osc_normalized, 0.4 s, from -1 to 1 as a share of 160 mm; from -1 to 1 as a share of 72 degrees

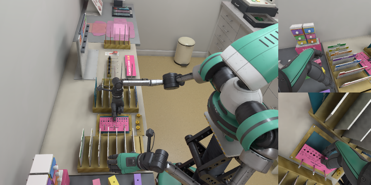R 553 -253 11, 6 77 -63, -8 -63 -77, 1, tips 15 39 124, 24 55 126, 6 56 125, -10 43 56, -22 42 51. L 547 114 170, 0 -56 -83, -100 0 -1, 96, tips 15 12 123, 21 -106 124, 4 -106 125, -13 -107 122, -28 -104 102. Base. Camera 640 632 1001, -18 -73 -65, -98 16 9

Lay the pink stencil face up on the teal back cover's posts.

[-0.006, -0.068, -0.001, -0.140, 0.010, 0.008, 0.73, -0.001, -0.045, 0.002, 0.001, 0.039, 0.001, 0.001, 0.033, 0.002, 0.001, -0.001, 0.019, 0.004, -0.013, 0.026, 0.000, 0.000, 0.000, 0.000, 0.000, 0.000, -1.00, 0.000, 0.000, 0.000, 0.000, 0.000, 0.000, 0.000, 0.000, 0.000, 0.000, 0.000, 0.000, 0.000, 0.000, 0.000, 0.000, 0.000, 0.000]
